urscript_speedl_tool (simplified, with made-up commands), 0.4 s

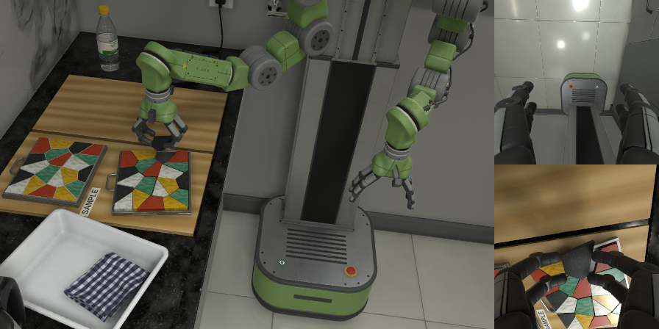R -172 920 1115, -1 100 1, 97 1 -24, 40, tips 18 -28 131, 18 28 130, -18 23 131, -18 -22 131. L 413 952 982, 0 100 0, -99 0 11, 126, tips 18 74 147, 18 -74 147, -18 -74 147, -18 74 147. Base. Camera 978, 4 66 75, 100 -7 0

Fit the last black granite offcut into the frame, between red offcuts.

right: speedl(in_tool([-0.037, 0.038, 0.020, -0.01, 0.00, 0.16]), a=5)
right: rq_move(205)
right: set_thumb([0.000, 0.000, 0.000])
right: set_index([0.000, 0.000, 0.000])
right: set_middle([0.000, 0.002, 0.002])
right: set_ring([0.000, -0.003, 0.002])
left: speedl(in_tool([0.000, 0.000, 0.000, 0.00, 0.00, 0.00]), a=5)
left: rq_move(0)
left: set_thumb([0.000, 0.000, 0.000])
left: set_index([0.000, 0.000, 0.000])
left: set_middle([0.000, 0.000, 0.000])
left: set_ring([0.000, 0.000, 0.000])
set_base([0.000, 0.000, 0.000])
